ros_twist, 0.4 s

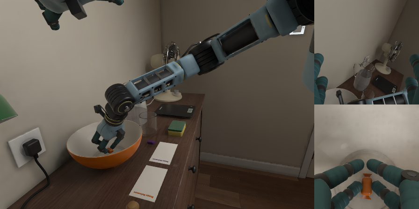R 609 -182 856, 47 -16 -87, -31 -95 1, 2, tips 19 -11 129, 19 8 128, -19 14 131, -19 -14 131. L 501 -54 1270, 49 -87 -7, -82 -48 31, 112, tips 19 66 131, 19 -66 131, -19 -66 131, -19 66 131. Camera 251 245 1193, 32 -88 -34, -94 -33 -4

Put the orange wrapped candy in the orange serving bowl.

right_twist: {linear: {x: 0.004, y: -0.001, z: -0.028}, angular: {x: 0.00, y: 0.00, z: 0.00}}
right_gripper: {position: 0.022}
right_thumb: {thumb_x: 0.000, thumb_y: -0.038, thumb_z: 0.006}
right_index: {index_x: 0.000, index_y: 0.049, index_z: 0.010}
right_middle: {middle_x: 0.000, middle_y: 0.051, middle_z: 0.012}
right_ring: {ring_x: 0.000, ring_y: -0.051, ring_z: 0.012}
left_twist: {linear: {x: 0.000, y: 0.000, z: 0.000}, angular: {x: 0.00, y: 0.00, z: 0.00}}
left_gripper: {position: 0.112}
left_thumb: {thumb_x: 0.000, thumb_y: 0.000, thumb_z: 0.000}
left_index: {index_x: 0.000, index_y: 0.000, index_z: 0.000}
left_middle: {middle_x: 0.000, middle_y: 0.000, middle_z: 0.000}
left_ring: {ring_x: 0.000, ring_y: 0.000, ring_z: 0.000}
